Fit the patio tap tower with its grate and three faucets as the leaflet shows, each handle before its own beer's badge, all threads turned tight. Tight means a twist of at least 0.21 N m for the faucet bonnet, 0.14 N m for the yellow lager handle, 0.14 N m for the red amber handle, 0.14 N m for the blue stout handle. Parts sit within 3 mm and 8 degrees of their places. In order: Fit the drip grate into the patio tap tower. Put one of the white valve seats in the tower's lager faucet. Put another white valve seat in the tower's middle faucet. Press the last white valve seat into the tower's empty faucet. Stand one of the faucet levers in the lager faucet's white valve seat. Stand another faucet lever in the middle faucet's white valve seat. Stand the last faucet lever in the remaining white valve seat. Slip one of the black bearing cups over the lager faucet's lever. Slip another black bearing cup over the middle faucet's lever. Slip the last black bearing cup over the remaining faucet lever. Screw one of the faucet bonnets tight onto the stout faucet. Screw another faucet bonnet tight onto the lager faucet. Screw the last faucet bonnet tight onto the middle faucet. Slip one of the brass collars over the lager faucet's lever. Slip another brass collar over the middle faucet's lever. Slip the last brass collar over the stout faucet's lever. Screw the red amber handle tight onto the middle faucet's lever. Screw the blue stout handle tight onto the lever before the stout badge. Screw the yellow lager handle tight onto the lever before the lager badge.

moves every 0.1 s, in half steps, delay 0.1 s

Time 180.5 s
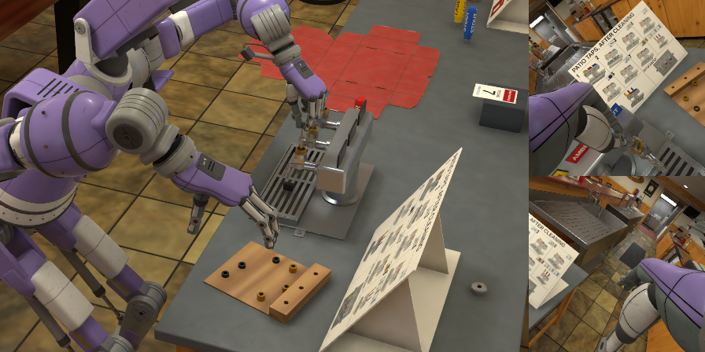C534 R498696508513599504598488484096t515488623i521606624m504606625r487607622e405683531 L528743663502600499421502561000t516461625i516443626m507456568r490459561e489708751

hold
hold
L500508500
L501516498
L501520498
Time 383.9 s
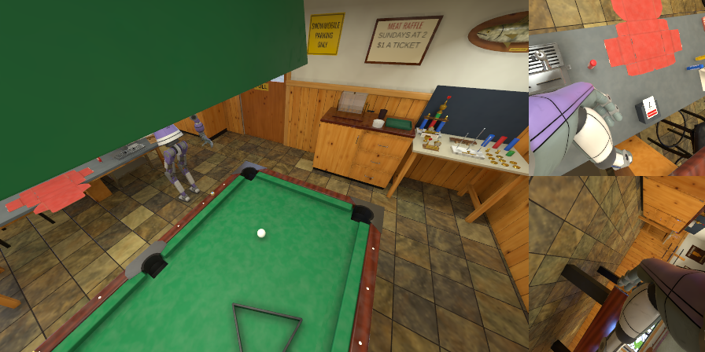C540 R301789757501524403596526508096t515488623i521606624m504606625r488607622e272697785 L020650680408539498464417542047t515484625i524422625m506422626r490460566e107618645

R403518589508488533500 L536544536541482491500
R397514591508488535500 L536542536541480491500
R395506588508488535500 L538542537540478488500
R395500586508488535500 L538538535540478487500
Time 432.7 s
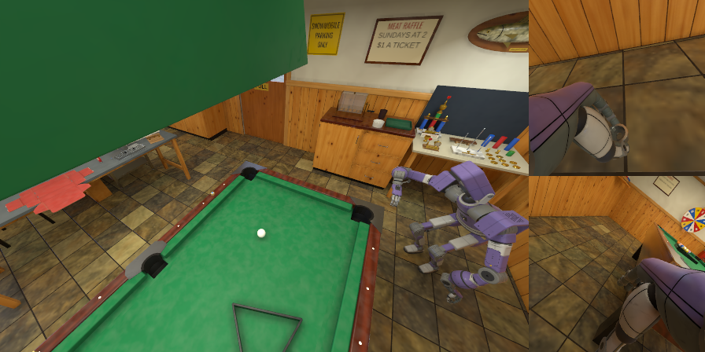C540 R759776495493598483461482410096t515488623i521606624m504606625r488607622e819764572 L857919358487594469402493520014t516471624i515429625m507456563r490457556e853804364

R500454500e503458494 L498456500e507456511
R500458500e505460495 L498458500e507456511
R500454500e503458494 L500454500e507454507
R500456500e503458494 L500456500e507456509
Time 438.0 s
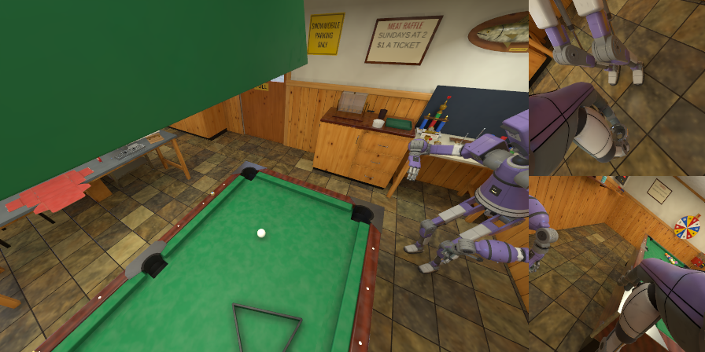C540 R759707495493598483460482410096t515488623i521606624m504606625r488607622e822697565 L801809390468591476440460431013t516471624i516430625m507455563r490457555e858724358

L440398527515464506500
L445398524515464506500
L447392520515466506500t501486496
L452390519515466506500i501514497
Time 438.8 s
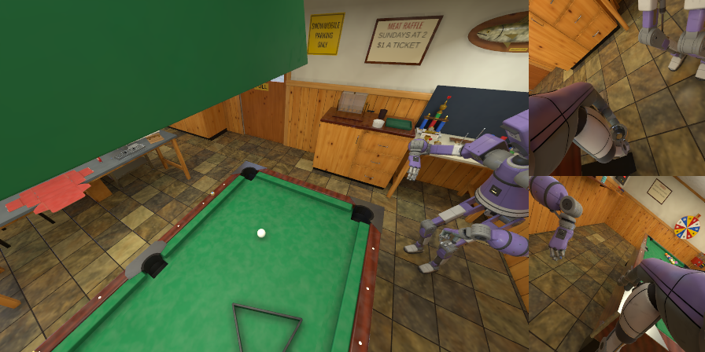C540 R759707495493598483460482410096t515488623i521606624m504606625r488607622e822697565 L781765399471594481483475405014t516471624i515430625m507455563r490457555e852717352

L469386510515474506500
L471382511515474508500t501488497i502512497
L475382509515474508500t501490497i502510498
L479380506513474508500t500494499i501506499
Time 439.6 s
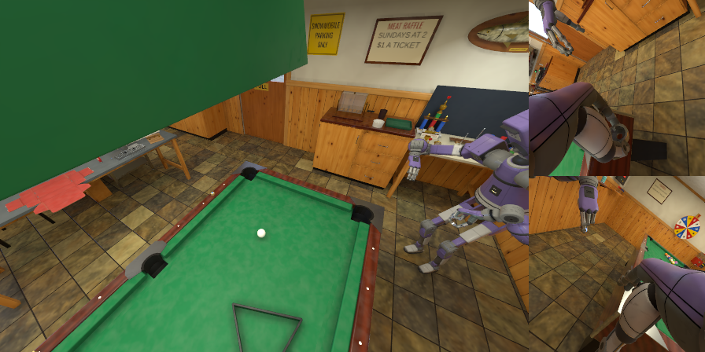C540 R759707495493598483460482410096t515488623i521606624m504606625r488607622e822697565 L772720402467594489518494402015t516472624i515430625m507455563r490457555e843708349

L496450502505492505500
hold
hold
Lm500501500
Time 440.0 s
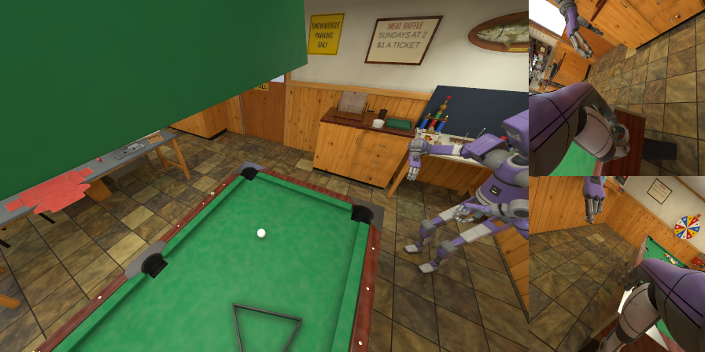C540 R759707495493598483460482410096t515488623i521606624m504606625r488607622e822697565 L771709403464593491525500403015t516472625i515430625m506455563r490457556e840704348

hold
B502499499
B507497495
L500500500 B513493491
B520489486
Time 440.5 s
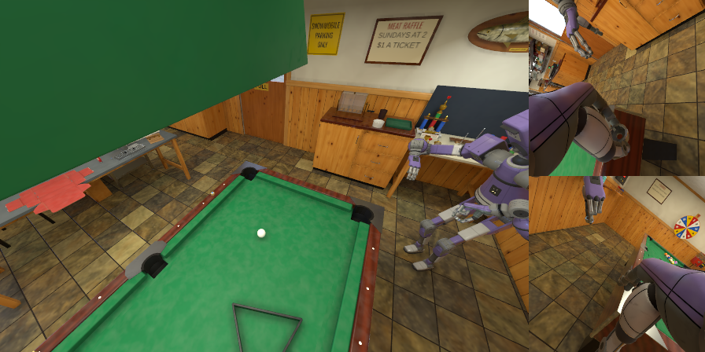C540 R758707496493598483460482410096t515488623i521606624m504606625r488607622e822697565 L770709404464593491524500403014t516472625i515430625m507455563r490457556e838705348

B526484481
B532481476
B538478473
B543475470
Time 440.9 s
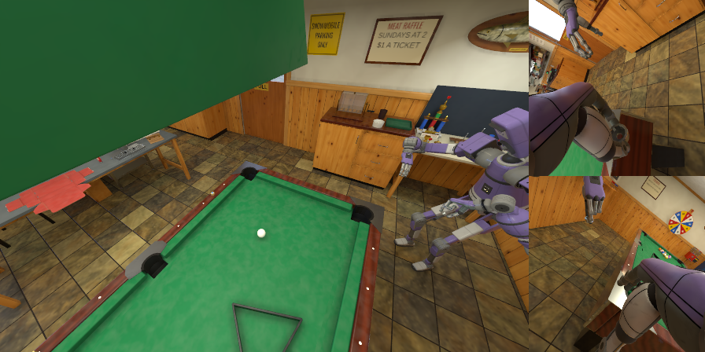C540 R750707507492598484456482412096t515488623i521606624m504606625r488607622e817697573 L757709414463593493519500402014t516472625i515430625m507455563r490457556e822705356

B547472466
B551469462
B554467460
B559464457
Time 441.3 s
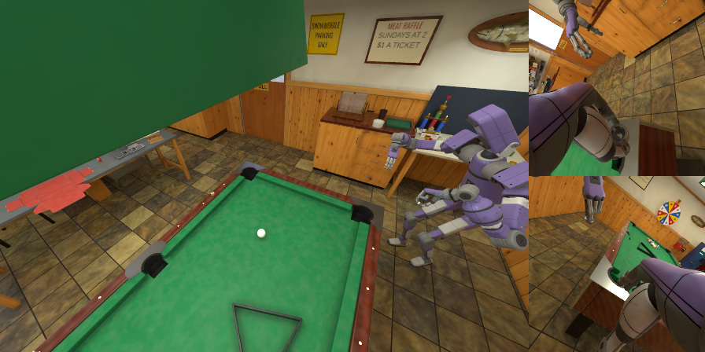C540 R735707529491598485447482417096t515488623i521606624m504606625r488607622e808697588 L733709436463593496510500400014t516472625i515430625m507455563r490457556e794705371

B562462455
B564461453
B565460452
B564461452
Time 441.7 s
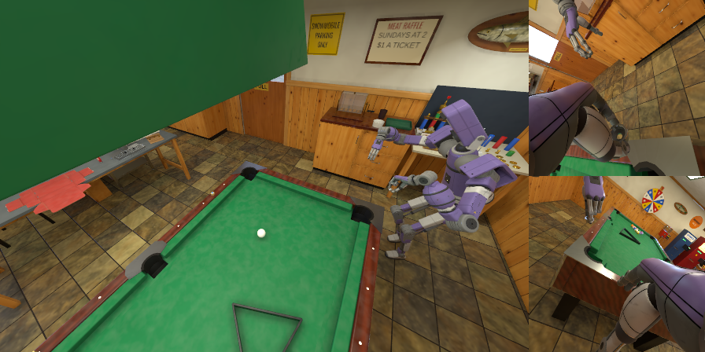C540 R719707560489598486437482424096t515488623i521606624m504606625r488607622e799697610 L706709468463593501497500400014t516472625i515430625m507455563r490457556e757704397

R504498498 B566459451
B566459451
Lt499494498i501507499 B565461453
B563462454
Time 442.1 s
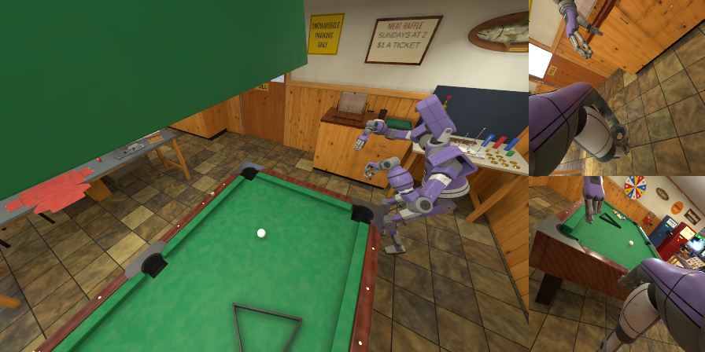C540 R707707596487598488427482434096t515488623i521606624m504606625r488607622e793697634 L681709507463593506483500401014t516472625i515430625m507455563r490457556e722704429

B560464456
B557465458
B554467460
B551469463
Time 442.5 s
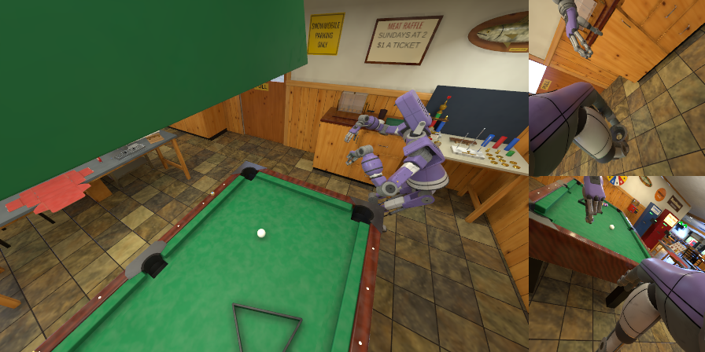C540 R700707630486598489420482443096t515488623i521606624m504606625r488607622e790697657 L663709545464593510471500404014t515472624i515430625m507455563r490457556e693704462

B546473467
B542475469
B537478473
B531482478
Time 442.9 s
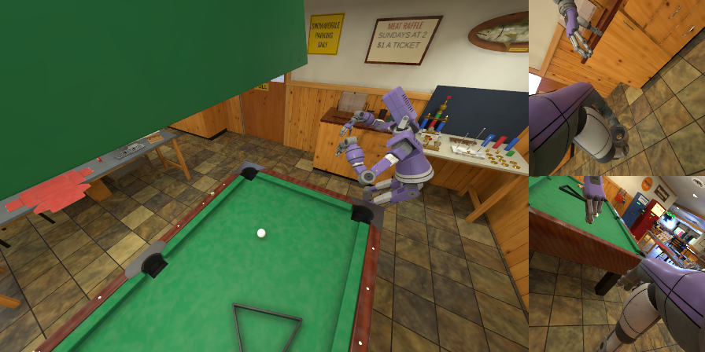C540 R698707658485598491414482452096t515488623i521606624m504606625r488607622e790697676 L652709577466593514461500408014t515472624i515430625m507455563r490457556e674704491

B525486482
B518490486
B512493491
hold
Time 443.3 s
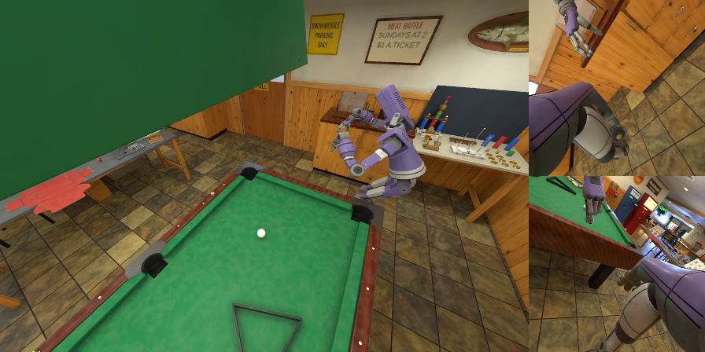C540 R697707673484598491412482456096t515488623i521606624m504606625r488607622e791697685 L647709594466593516457499410014t515472624i515430625m507455563r490457556e665704508

B503499499
B505500500
B509500501
Lt501494499 B514500501
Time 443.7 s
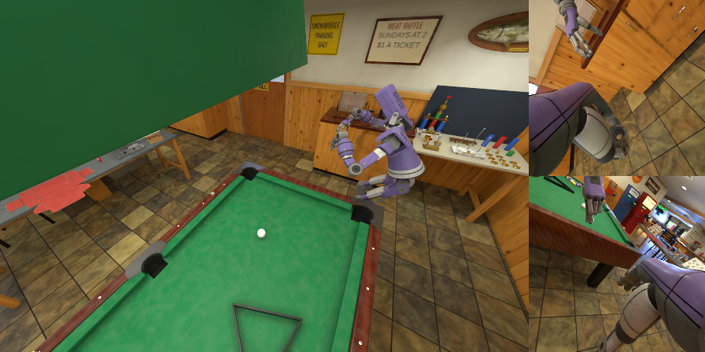C540 R698707675484598492412482457096t515488623i521606624m504606625r488607622e791697687 L647709597466593516456500410014t515472624i515430625m507455563r490457556e664704510

B518500501
B522500501
B526500502
B530500503
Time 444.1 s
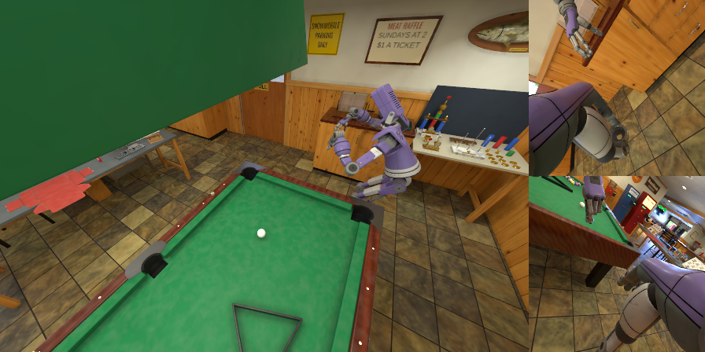C540 R691707679484598492412482457096t515488623i521606624m504606625r488607622e785697691 L641709600466593516456500410014t515472624i515430625m507455563r490457556e658705514

B534500503
B539500503
B542500503
B545500504
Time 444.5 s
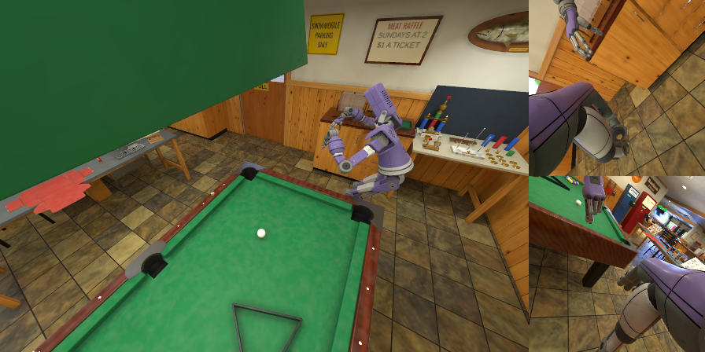C540 R679707686484598492412482456096t515488623i521606624m504606625r488607622e772697699 L630709607466593516457500410014t515472624i515430625m507455563r490457556e647705521

B548500504
B552501504
B555501505
B559500505
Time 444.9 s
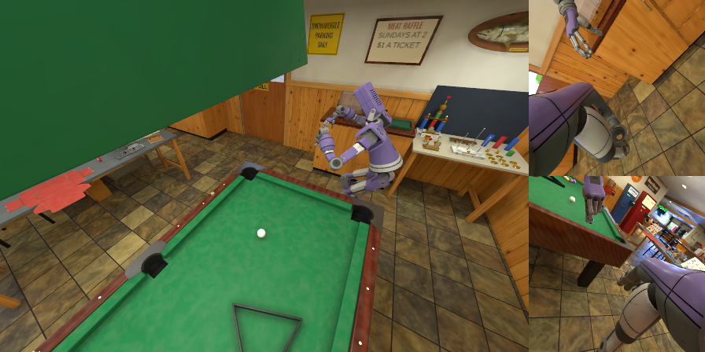C540 R662707696484598491413482455096t515488623i521606624m504606625r488607622e755697710 L613709616466593515458500409014t515472624i515430625m507455563r490457556e632704530

B562500505
B565500505
B567500506
B570500506
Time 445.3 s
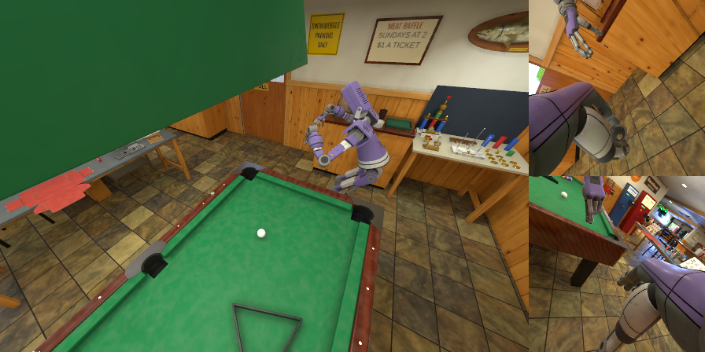C540 R639707708484598491413482454096t515488623i521606624m504606625r488607622e732697724 L592709628466593515459500409014t515472624i515430625m507455563r490457556e612705542

B571501506
B573501506
B574500506
B577500506
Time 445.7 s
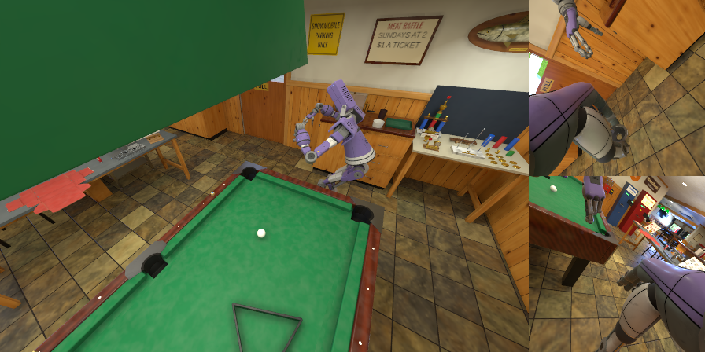C540 R613707722485598491414482452096t515488623i521606624m504606625r488607622e705697739 L567709641466593514461500408014t515472624i515430625m507455563r490457556e588704556

B578500506
B578501506
Lt502493499 B581501507
B580501507
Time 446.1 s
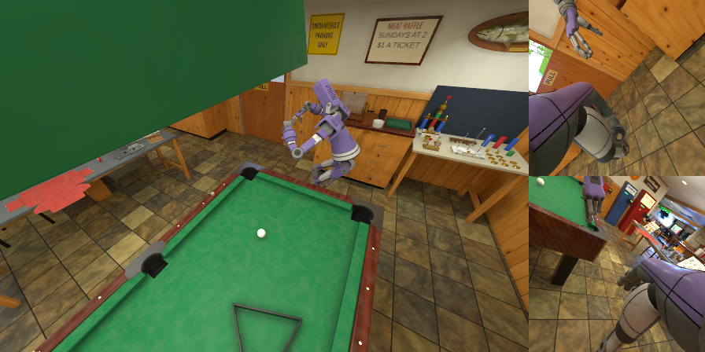C540 R584707737485598491415482451096t515488623i521606624m504606625r488607622e676697756 L539709656465593514462500407014t515472624i515430625m507455563r490457556e562705570

B581500507
B582500506
B581500506
B581501506
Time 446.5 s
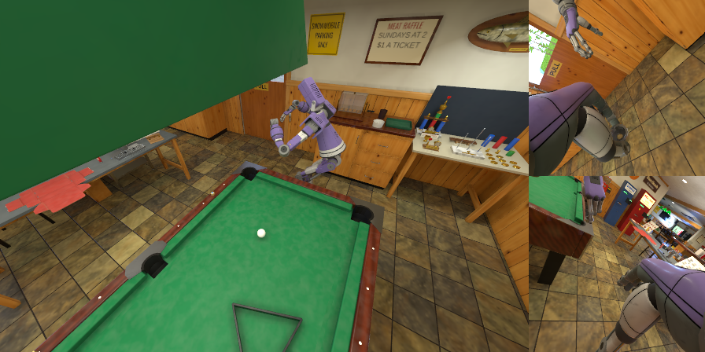C540 R553707752485598490416482449096t515488623i521606624m504606625r488607622e645697773 L510709670465593513464500407014t517472625i515430625m507455563r490457556e535704585

B582501507
Lt499494498 B579501507
B577500507
B578500506
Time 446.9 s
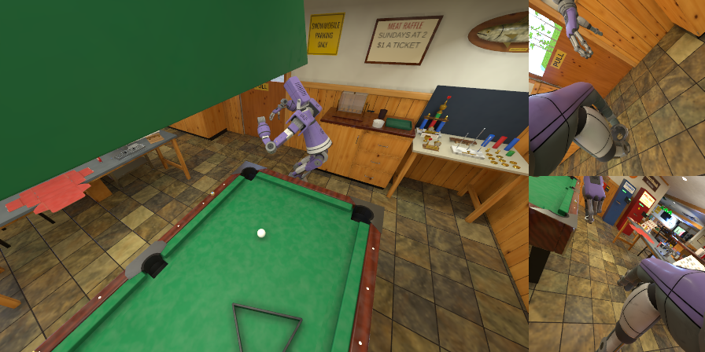C540 R522707767485598490417482448096t515488623i521606624m504606625r488607622e614697789 L480709683465593512466500406014t517472625i515430625m507455563r490457556e507705599

B577500506
B575500506
B572501506
B571501506
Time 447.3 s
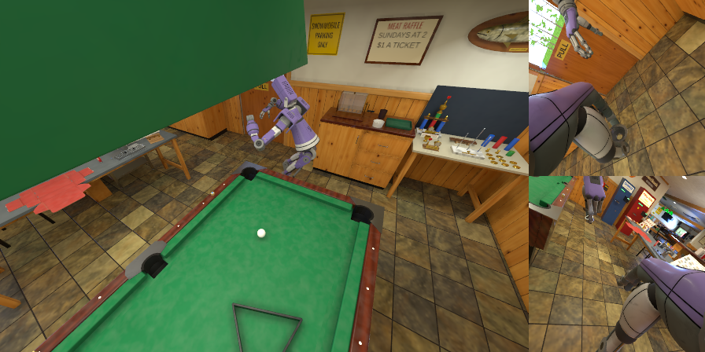C540 R496707778485598490418482446096t515488623i521606624m504606625r488607622e584697803 L456709694465593512467500405014t516472624i515430625m507455563r490457556e481705612

B569500506
B566500505
B564500505
B561500505
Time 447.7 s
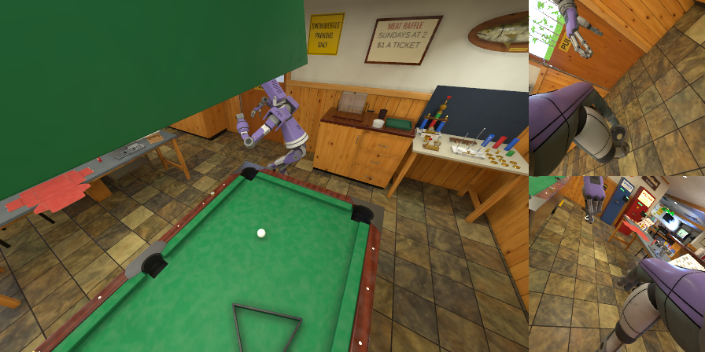C540 R466707791486598489419482445096t515488623i521606624m504606625r488607622e557697816 L427709706465593511469500405014t516472624i515430625m507455563r490457556e456704623

B557500505
B555501504
B551501504
B547500504
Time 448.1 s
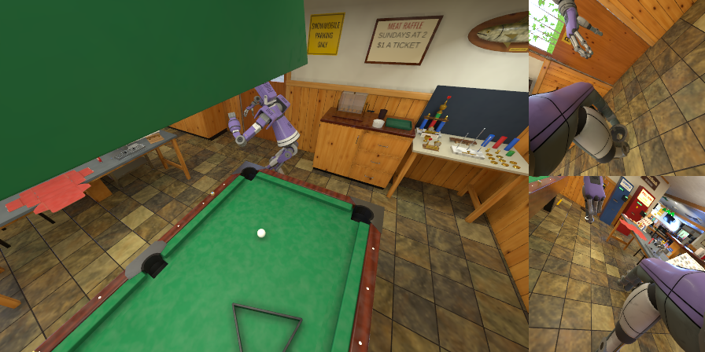C540 R443707800486598489419482444096t515488623i521606624m504606625r488607622e533697827 L405709715464593511470500404014t516472624i515430625m507455563r490457556e436704632

B544500504
B540500503
B537500503
B533500503
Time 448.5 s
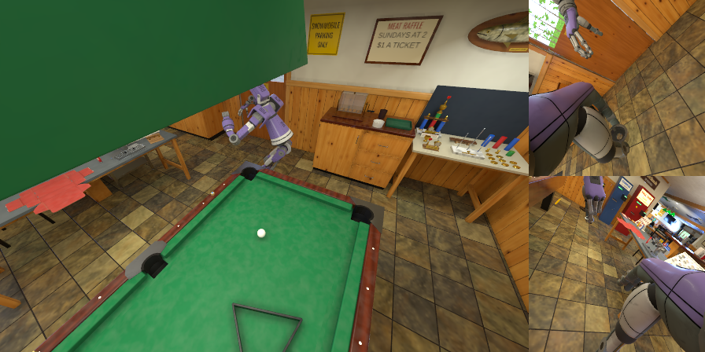C540 R425707807486598489420482443096t515488623i521606624m504606625r488607622e516697835 L389709722464593510471500404014t516472624i515430625m507455563r490457556e420704639

B529500502
B525500502
B521500502
B517500502
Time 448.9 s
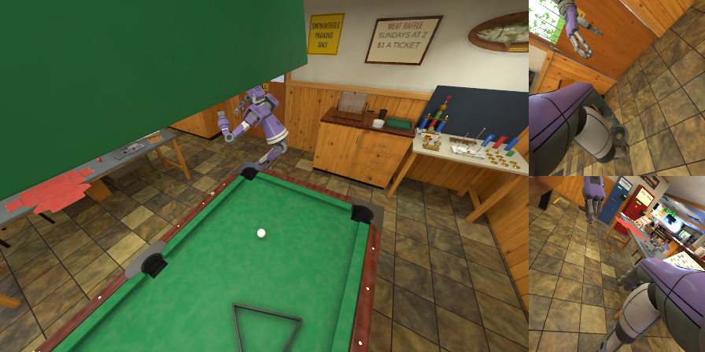C540 R414707812486598489420482442096t515488623i521606624m504606625r488607622e503697840 L377709726464593510472500404014t516472624i515430625m507455563r490457556e409704644

B512500501
B508500500
hold
B503501500
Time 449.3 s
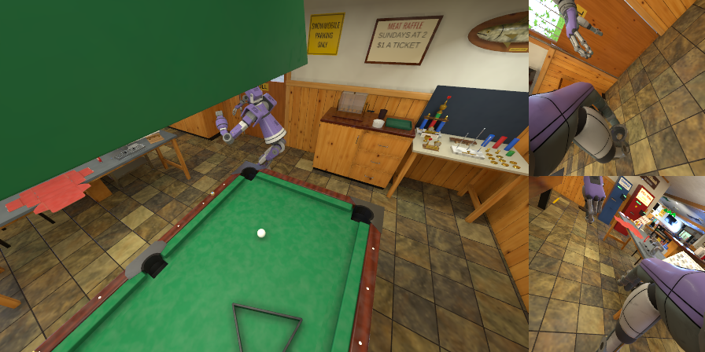C540 R408707814486598489421482442096t515488623i521606624m504606625r488607622e498697842 L372709728464593510472500404014t516472624i515430625m507455563r490457556e404704646

B506503500
B511505500
B516507499
B522510498
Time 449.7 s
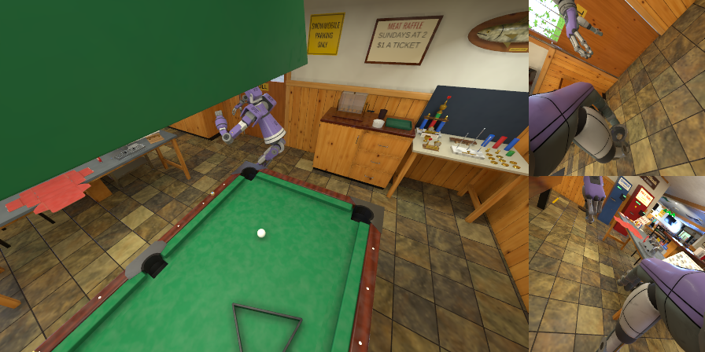C540 R406707814486598489421482442096t515488623i521606624m504606625r488607622e496697842 L370709728464593510472500404014t516472624i515430625m507455563r490457556e402704646

B527512498
B532514498
B537516498
B540518498
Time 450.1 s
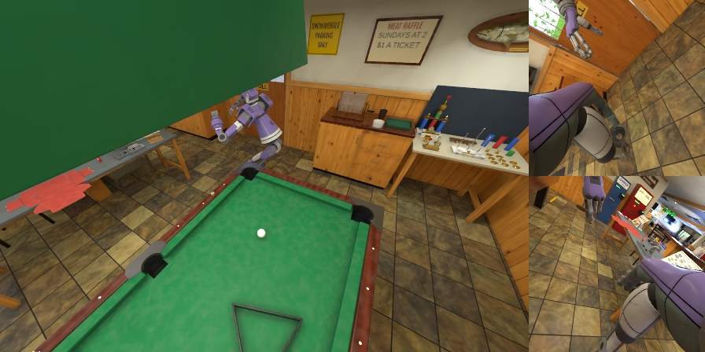C540 R395707814486598489420482442096t515488623i521606624m504606625r488607622e485697842 L359709729464593510472500404014t516472624i515430625m507455563r490457556e390704646

B545520497
B548522497
B553524497
B556525497
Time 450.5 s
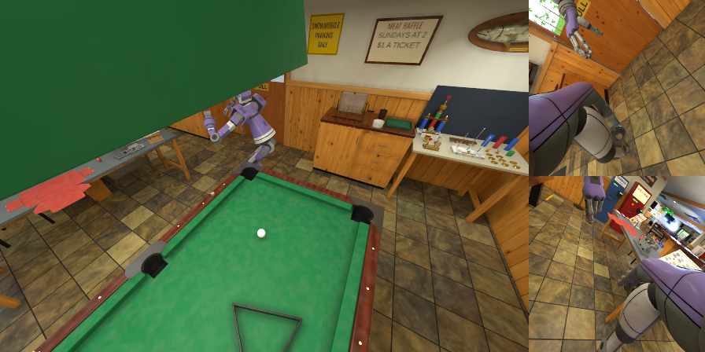C540 R377707815485598489420482443096t515488623i521606624m504606625r488607622e466697842 L340709730464593510471500404014t516472624i515430625m507455563r490457556e370704647

B560527496
B563528496
B564529496
B567530496
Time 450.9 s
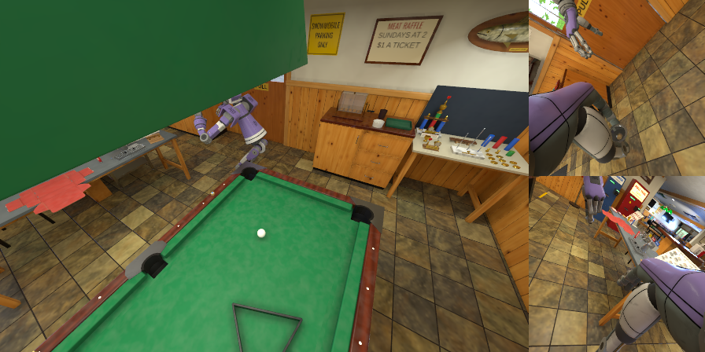C540 R351707817486598489419482444096t515488623i521606624m504606625r488607622e442697843 L313709732464593511470500405014t516472624i515430625m507455563r490457556e343704649

B568531496
B570531496
B572532495
B571532495
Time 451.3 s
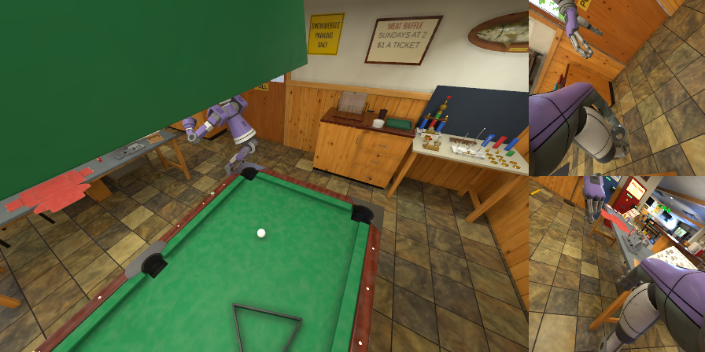C540 R322707818485598490419482445096t515488623i521606624m504606625r488607622e412697844 L283709734464593511469500405014t516472624i515430625m507455563r490457556e312704651

B573533495
B574533496
B573533496
B571532496
